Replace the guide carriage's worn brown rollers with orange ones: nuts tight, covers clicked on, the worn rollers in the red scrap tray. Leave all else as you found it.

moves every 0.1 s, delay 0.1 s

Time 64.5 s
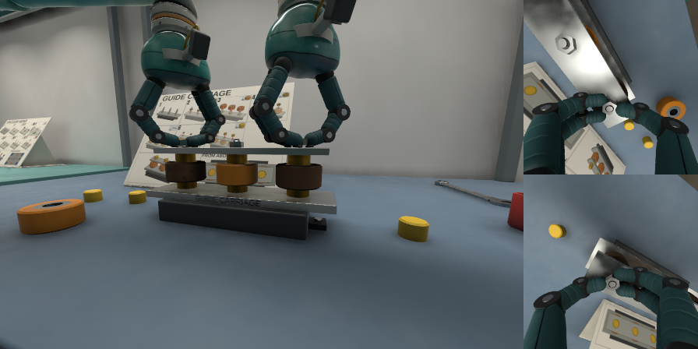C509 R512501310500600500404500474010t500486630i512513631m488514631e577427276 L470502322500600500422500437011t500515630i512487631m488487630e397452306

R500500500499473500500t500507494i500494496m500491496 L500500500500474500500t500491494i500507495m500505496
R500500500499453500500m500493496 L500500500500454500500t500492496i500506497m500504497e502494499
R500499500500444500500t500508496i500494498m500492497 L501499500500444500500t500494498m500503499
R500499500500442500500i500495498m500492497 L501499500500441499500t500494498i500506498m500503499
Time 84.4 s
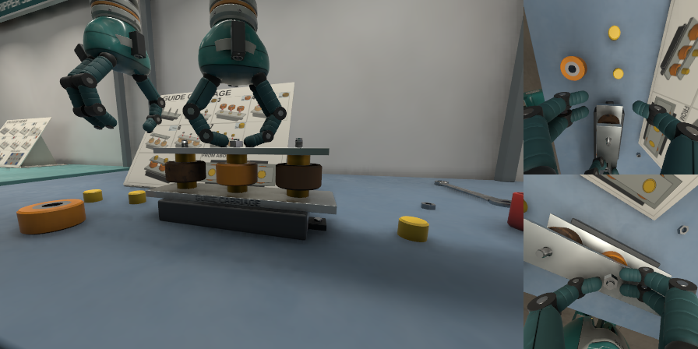C509 R491501316500600500599500511021t500480630i512519631m488519631e560453289 L445494329500600500528500596057t500538636i512463637m488463637e382447290

R500500500500558500500
R501500500500558500500
R501500500501557500500
R500500500501557499500
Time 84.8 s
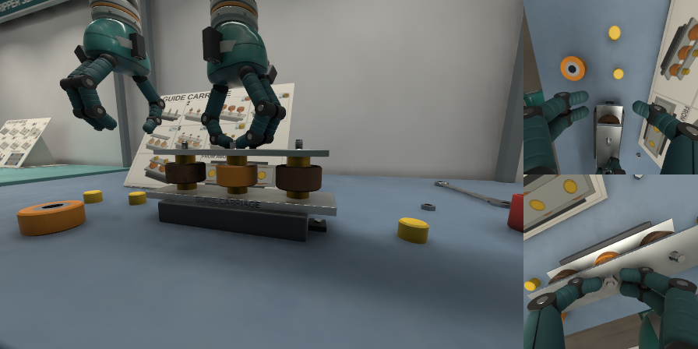C509 R491502316500600500579500439021t500480630i512519631m488519631e560450288 L445494329500600500528500596057t500538636i512463637m488463637e382447290

R500500500500558500500
R500500500500558500500
R501500500500558500500
R501500500500558500500
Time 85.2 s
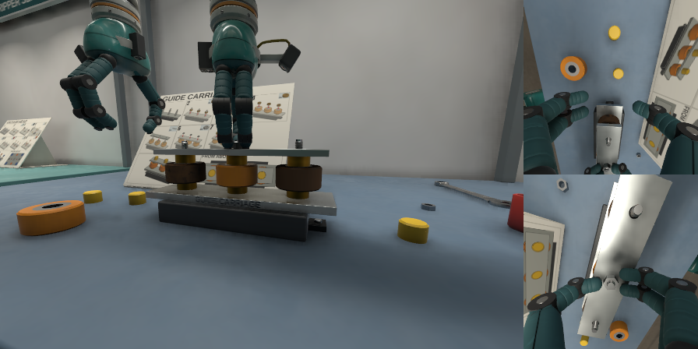C509 R491501316500600500494500400021t500480630i512519631m488519631e560446287 L445494329500600500528500596057t500538636i512463637m488463637e382447290

R500500499500558500500e500487495
R500500499501557500500
R500500500501558499500
R500500500500554500500
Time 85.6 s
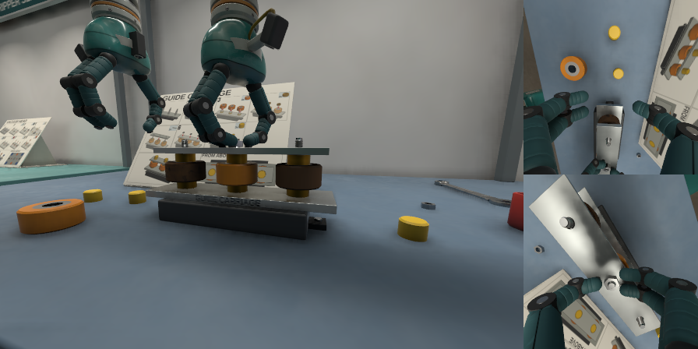C509 R492501316500600500420500440021t500480630i512519631m488519631e560441286 L446494329500600500528500596057t500538636i512463637m488463637e383447290

R500500500500534500500
hold
hold
R500500500500500500500
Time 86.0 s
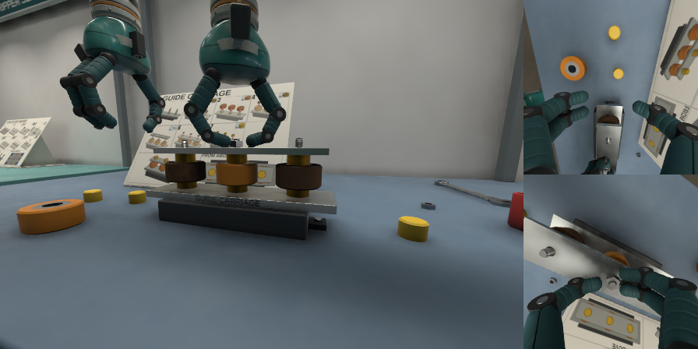C509 R492501316500600500403500477021t500480630i512519631m488519631e559438284 L445494329500600500528500596057t500538636i512463637m488463637e382447290

hold
R500500500500502500500t500504500i500496500m500495500
R500501500500512500500t500505500i500495500
R500501500500521500500i500495500m500495500
R500501500500515500500t500504500i500495500m500495500
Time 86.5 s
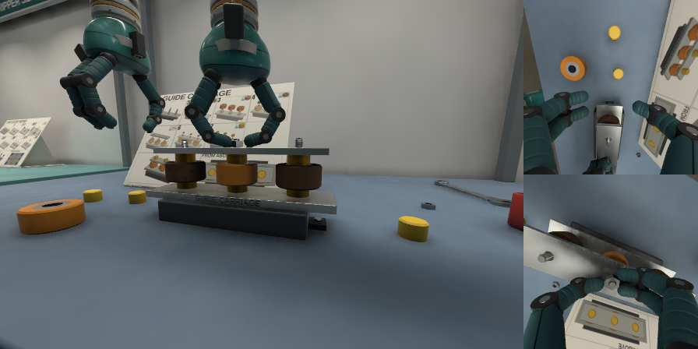C509 R491501316500600500401500485016t500483630i512516631m488516631e559438284 L445494329500600500528500596057t500538636i512463637m488463637e382447290

R500501500500503500500i500496500m500500499
R500501500500497500500t500499500i500499500m500499500
R500501500500492500500t500504496i500497497m500496497
R500501500500474500500t500509493i500493495m500491495
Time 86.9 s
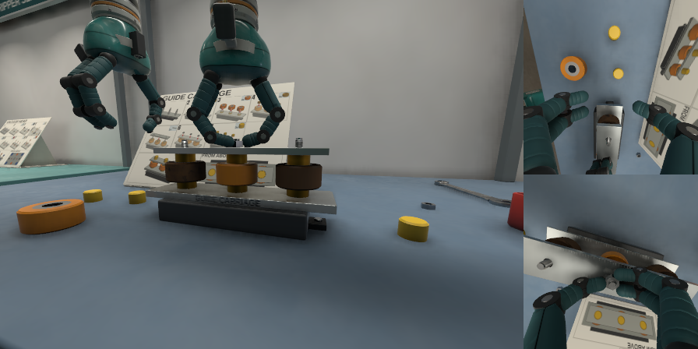C509 R491501316500600500400500496010t500486630i512512631m488514631e559437284 L445494329500600500528500596057t500538636i512463637m488463637e382447290

R500500500499455500500t500512492i500491494m500489494
R500499500499446500500t500510494i500492496m500491496
R500499499500444501500t500510495i500492497m500490497
R500499499500444501500t500509495m500491497
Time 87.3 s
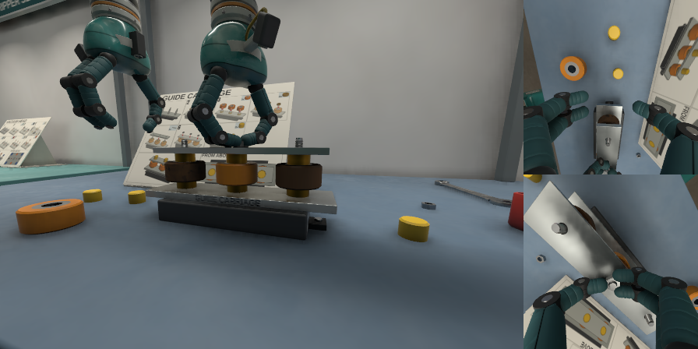C509 R492502316500600500418500442006t500488628i512510629m488511629e559441285 L445494329500600500528500596057t500538636i512463637m488463637e382447290

R500499499500444500500m500492497
R500500499500444499500t500508496i500494497
R500500499500444500500t500507496i500496497m500494497
R501500499499445500500t500505497i500496498m500495498
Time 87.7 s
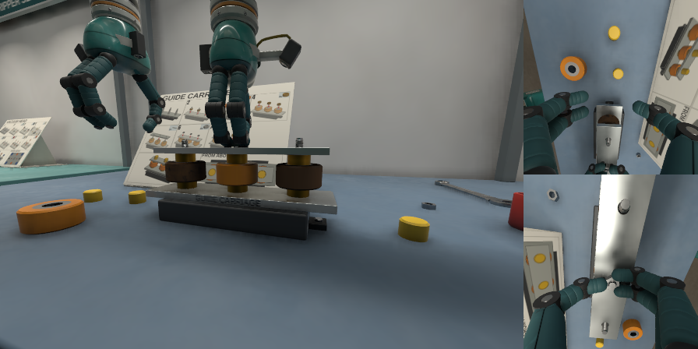C509 R491501316500600500499500400006t500487628i512509630m488511630e560446287 L445494329500600500528500596057t500538636i512463637m488463637e383447290

R501500499499445500500t500505497i500497498
R501500499500444500500t500505498i500498499m500496498
R501500499500444500500t500505498
R501500499500444500500
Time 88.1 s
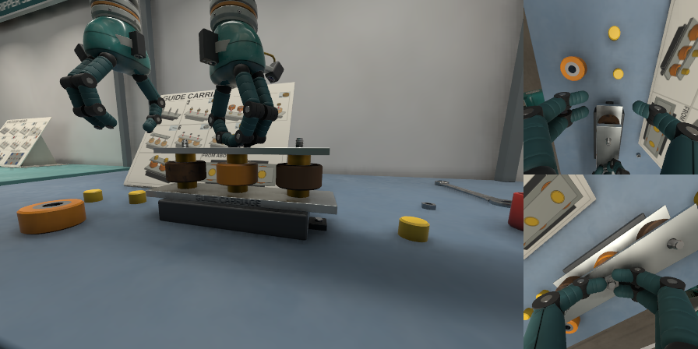C509 R491501316500600500566500425007t500486629i512509630m488511630e560449288 L445494329500600500528500596057t500538636i512463637m488463637e383447290

R501500499500444500500
R501500499500445500500
R501500500500445500500
R501500500500444500500e501501501
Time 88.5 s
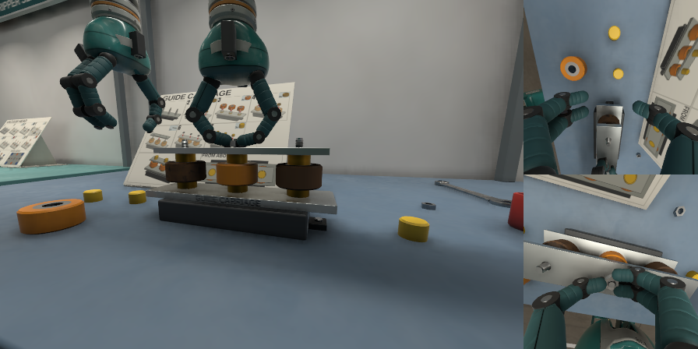C509 R491501316500600500600500509007t500486629i512510630m488511630e560453289 L445494329500600500528500596057t500538636i512463637m488463637e383447290

R501500500500444500500m500497498
R501500500500444500500
R501500500500445500500
R501500500499445500500
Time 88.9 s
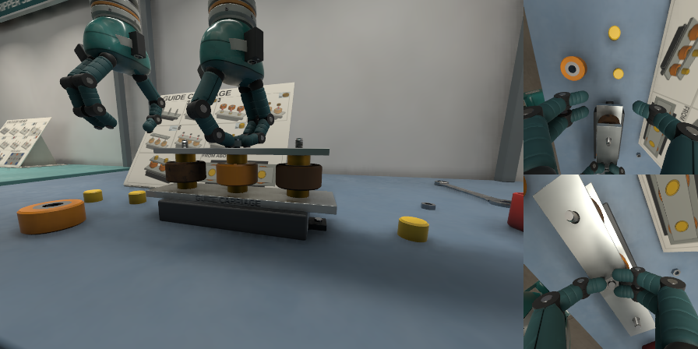C509 R491501316500600500559500581007t500486629i512510630m488511630e560454289 L445494329500600500528500596057t500538636i512463637m488463637e383447290

R501500500499444500500
R501500501500444500500
R501500501500444500500
R501500501500444500500
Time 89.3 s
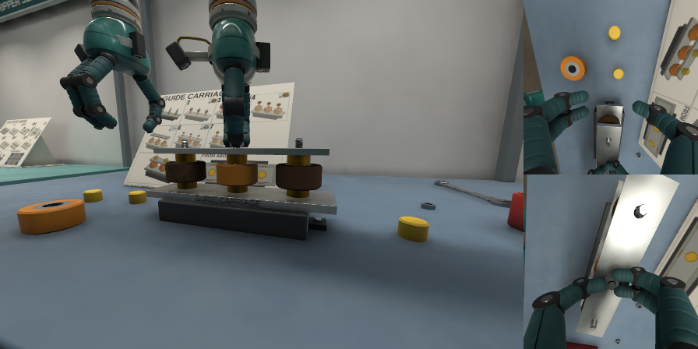C509 R491501316500600500480500598007t500486629i512510630m488511630e560456290 L445494329500600500528500596057t500538636i512463637m488463637e383447290

R500500501500448500500
R500500500500468500500
R500500500500489500500
Rt500504498m500497499
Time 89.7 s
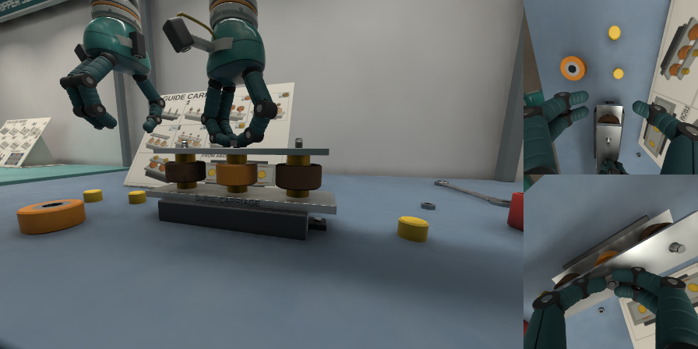C509 R491501316500600500428500570007t500487629i512510630m488511630e560458290 L445494329500600500528500596057t500538636i512463637m488463637e382447290

Rt500503499i500499499
Rt500502499m500498499
R500500501499502500500t500501500i500499500m500499500
R500500501499503500500t500499500i500501500m500501500
R500500500500504500500t500498500i500502500m500502500
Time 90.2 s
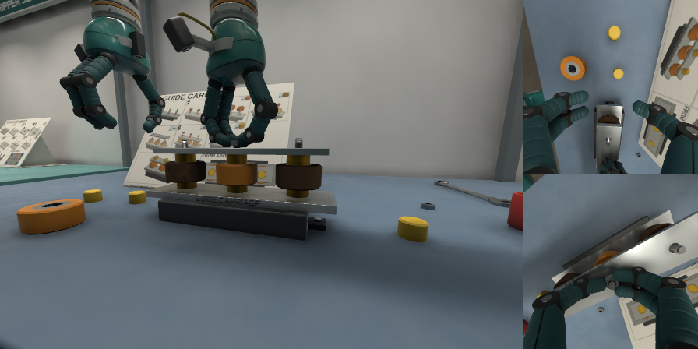C509 R491501316500600500429500570008t500486629i512510630m488511630e560458290 L445494329500600500528500596057t500538636i512463637m488463637e382447290

R500500500500508500500t500497500i500504500m500504500
R500500501500526500500t500496500i500505500m500505500
R499500500500546500500t500495500i500507500m500506500
R500500500501556500500t500497500i500507500m500504500
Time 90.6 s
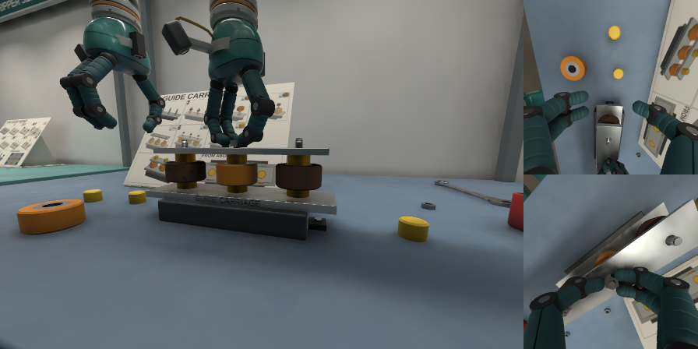C509 R491501316500600500444500583014t500483629i512514630m488515631e560458290 L445494329500600500528500596057t500538636i512463637m488463637e382447290

R500500500501558500500t500499500i500504500m500502500
R500500500500558500500i500501500
R500500501500558500500
R500500501500558500500
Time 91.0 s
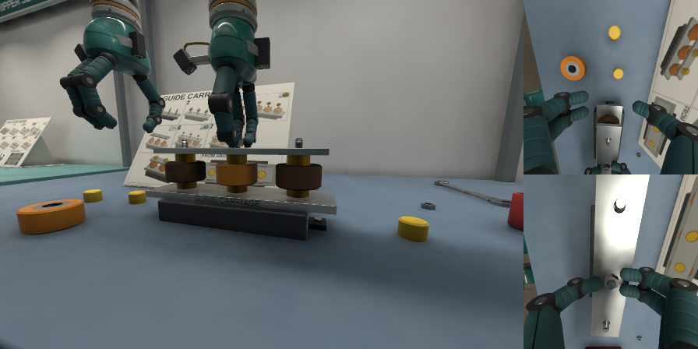C509 R491501316500600500526500597022t500480629i512519630m488518631e560456290 L445494329500600500528500596057t500538636i512463637m488463637e382447290

R500500500500558500500
R500500500501558500500e501491499
R500500500501557500500
R500499500500557500500
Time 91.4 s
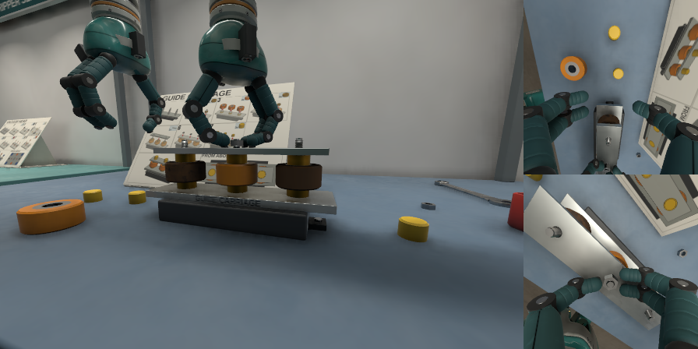C509 R491501316500600500591500542021t500480629i512519630m488518631e560453289 L445494329500600500528500596057t500538636i512463637m488463637e382447290

R500500500500557500500
R500500500500558500500
R501500500500558500500
R501500501501558500500
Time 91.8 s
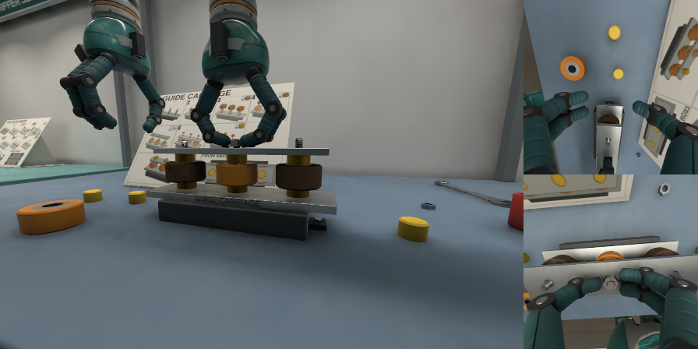C509 R491501316500600500591500458021t500480629i512519630m488518631e560451288 L445494329500600500528500596057t500538636i512463637m488463637e382447290

R500500500501558500500
R500500500500557500500
R501500500500558500500e499489497
R501500500500558500500
